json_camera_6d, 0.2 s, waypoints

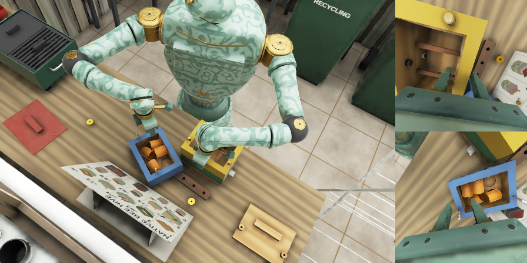R -184 -14 1151, 0 44 90, 41 82 -40, 44. L 24 113 1141, -7 46 89, -54 73 -42, 46. Base. Camera 1175, 7 -46 -88
{"right": {"position": [-0.184, -0.014, 1.151], "rotation": [0.911, -0.369, 0.185, 0.412, 0.818, -0.401], "gripper": 0.044}, "left": {"position": [0.024, 0.113, 1.141], "rotation": [0.838, 0.509, -0.198, -0.542, 0.727, -0.421], "gripper": 0.046}, "base": [0.000, 0.000, 0.000]}

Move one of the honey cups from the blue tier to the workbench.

{"right": {"position": [-0.184, -0.014, 1.151], "rotation": [0.911, -0.369, 0.185, 0.412, 0.818, -0.401], "gripper": 0.044}, "left": {"position": [0.025, 0.108, 1.132], "rotation": [0.837, 0.509, -0.198, -0.542, 0.728, -0.420], "gripper": 0.046}, "base": [0.000, 0.000, 0.000]}
